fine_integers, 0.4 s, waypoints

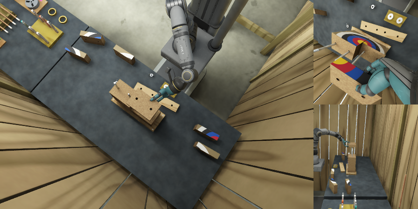R 510 89 331, 93 -37 1, 2 0 -100, 28, tips 12 17 104, 17 57 106, 3 58 106. Base. Camera 665 227 1296, -16 -11 -98, -60 80 0
50967,8942,33119,-9911,14699,-14829,2810,1202,1699,10447,1709,5737,10578,290,5800,10550,0,0,0

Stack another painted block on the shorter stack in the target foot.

51008,9022,24869,-9914,14703,-14819,1334,1303,3779,9875,1679,4288,10167,327,5070,10318,13,-7,0
